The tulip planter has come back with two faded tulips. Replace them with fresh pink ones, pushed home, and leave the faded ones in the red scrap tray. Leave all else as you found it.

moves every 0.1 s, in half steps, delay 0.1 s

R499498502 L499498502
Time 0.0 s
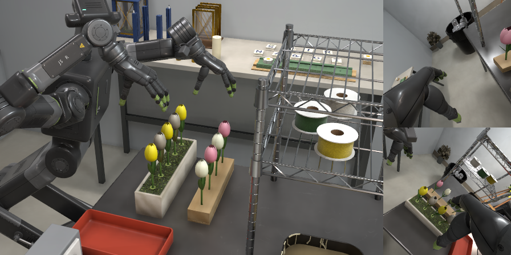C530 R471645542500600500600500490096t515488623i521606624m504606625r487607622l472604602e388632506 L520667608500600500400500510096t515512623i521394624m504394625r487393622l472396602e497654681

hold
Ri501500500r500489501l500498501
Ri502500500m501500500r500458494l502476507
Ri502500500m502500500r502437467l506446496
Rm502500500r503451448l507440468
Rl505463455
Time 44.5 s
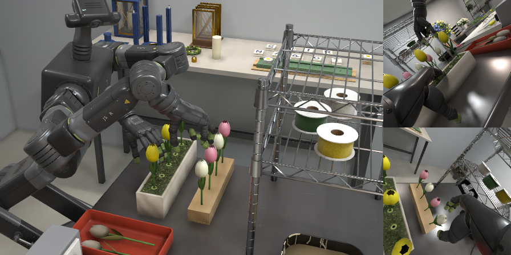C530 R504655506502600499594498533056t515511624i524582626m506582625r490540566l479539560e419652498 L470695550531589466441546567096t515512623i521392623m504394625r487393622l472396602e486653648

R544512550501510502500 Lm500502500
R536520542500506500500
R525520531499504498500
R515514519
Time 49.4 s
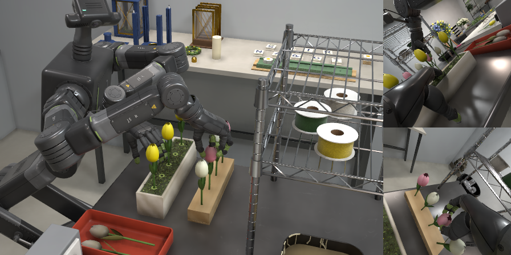C530 R516669519500600500597500525025t514525624i524565625m506564624r491540559l479540553e424652499 L470695550531589466441546567096t515512623i521392623m504394625r487393622l472396602e486653648

R498486501l500501498
R499482502t502519495i498490497
R499480502m500492497r499501499l500501499
R499478502i498489497 Lm500502501
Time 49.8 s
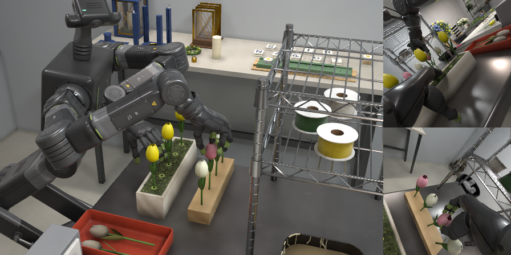C530 R516666519500600500597500525025t514525624i524565625m506564625r491541557l478541551e425651500 L470695550531589466441546567096t515512623i521392623m504394625r487393622l472396602e486653648

R499476502t503520495r499501499
R499472502
R499470502
R499470502
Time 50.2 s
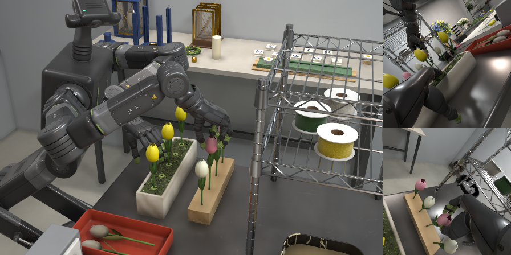C530 R516661519500600500597500525025t515525624i524565625m506564625r490542556l478542551e426649501 L470695550531589466441546567096t515512623i521392623m504394626r487393622l472396602e486653648

R497470503r500501499
R496478501t502521494i498488497m500491497 Lm500502500
hold
Rr500501500
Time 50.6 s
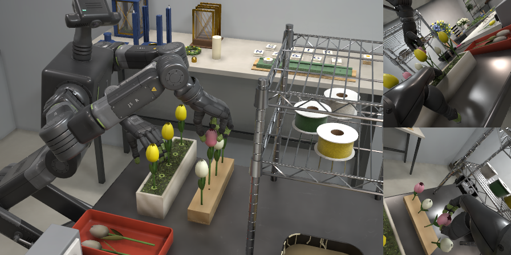C530 R516656519500600500597500525024t515525624i524565626m506564625r490543556l478542551e427646502 L470695550531589466441546567096t515512623i521392623m504394625r487393622l472396602e486653648

hold
R499496502
R497492503
R493484506
R486474508
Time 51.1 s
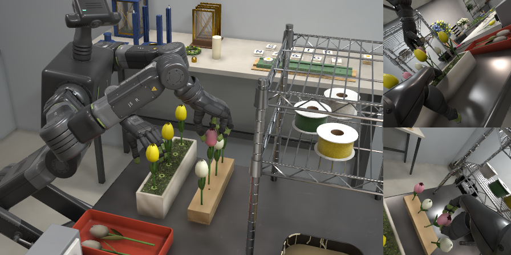C530 R516656519500600500597500525024t514525624i524565626m507564625r490543556l478542551e427646502 L470695550530589466441546567096t515512623i521392623m504394625r487393622l472396602e486653648

R478464510 Li501499499
R469462508
R458466507499500498500
R449472503
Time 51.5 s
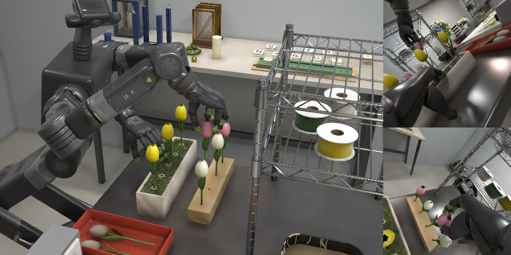C530 R512650520500600500597500525024t514525624i524565626m507564625r490543556l478542551e426644502 L470695550530589466441546567096t515512623i521392623m504394625r487393622l472396602e486653648

R447478502499500498500
R445486504499498498500
R444492507 Li500499499
R442496509500500500500 Lm499502501
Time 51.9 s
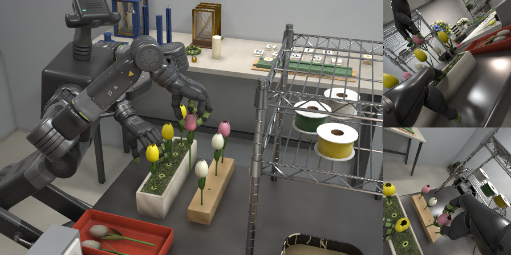C530 R501646520502600499597498525024t514525624i524565626m507564625r490543556l478542551e419646500 L470695550531589466441546567096t515512623i522392623m504394625r487393622l472396602e486653648

R443500511
R447504512
R452508513 Li500498499
R462510512
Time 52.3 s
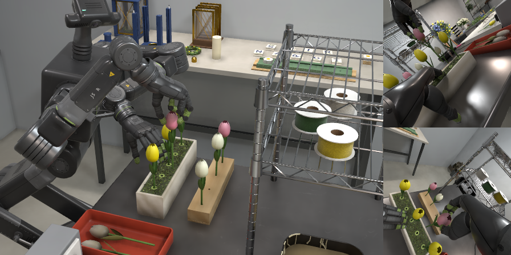C530 R489646522502600499597498525024t514525624i524565626m507564625r490543556l478542551e412651498 L470695550530589466441546567096t515512623i521392623m503394626r487393622l472396602e486653648

R472512510 Lm500503500
R481510507
Lm501502500
hold
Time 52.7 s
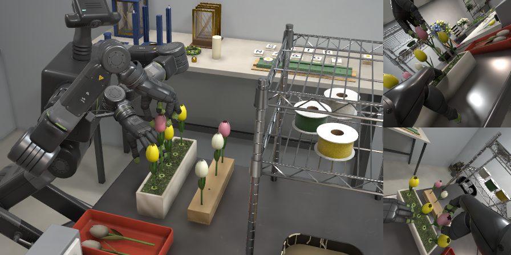C530 R483649524502600499597498525024t514525624i524565626m507564625r490543556l478542551e408655497 L470695550530589466441546567096t515512623i521392623m503394625r487393622l472396602e486653648

hold
hold
R499502504
R499508504
R499512502
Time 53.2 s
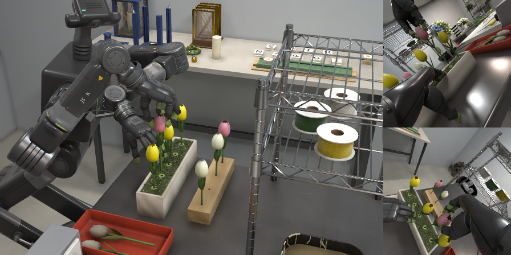C530 R483649524502600499597498525024t514525624i524565626m507564625r490543556l478542551e408655497 L470695550530589466441546567096t515512623i521392623m504394625r487393622l472396602e486653648

R498512501
hold
R499502502
hold
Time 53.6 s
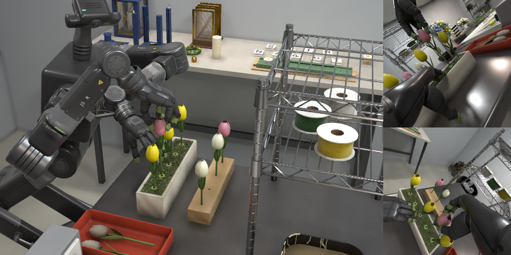C530 R483652524502600499597498525024t514525624i524565626m507564625r490543556l478542551e407657497 L470695550530589466441546567096t515512623i521392623m504394625r487393622l472396602e486653648

hold
R501500502 Lm500503501
R501502502
R499504502t503521494i498488496m499490496
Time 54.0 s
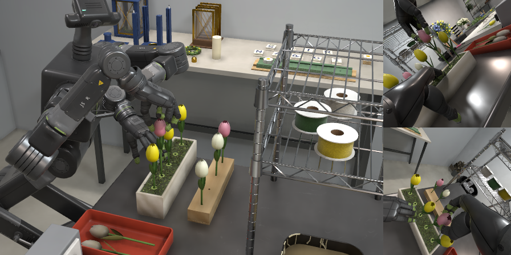C530 R483652524502600499597498525024t514525624i524565626m507564625r490543556l478542551e407657497 L470695550530589466441546567096t515512623i521392623m504394625r487393622l472396602e486653648

R499506502
R499508502
R499508502 Li501499499
R499504502
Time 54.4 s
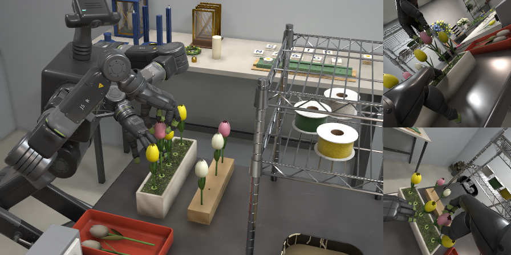C530 R483654524502600499597498525024t515525624i523565626m506564625r490543556l478542551e406658496 L470695550531589466441546567096t515512623i521392623m504394625r487393622l472396602e486653648

hold
Li500499499
hold
R499498502 Lm501502500
R499504502
R499512502
